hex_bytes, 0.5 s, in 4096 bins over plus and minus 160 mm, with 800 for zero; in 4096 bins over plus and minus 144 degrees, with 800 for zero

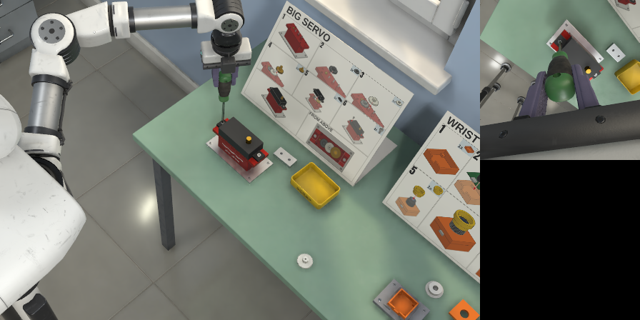R 25 1244 1030, 0 100 1, 99 0 17, 31. Camera 1494, 4 84 54, 100 -5 0

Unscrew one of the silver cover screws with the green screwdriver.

7F97F17977FD801587CDB
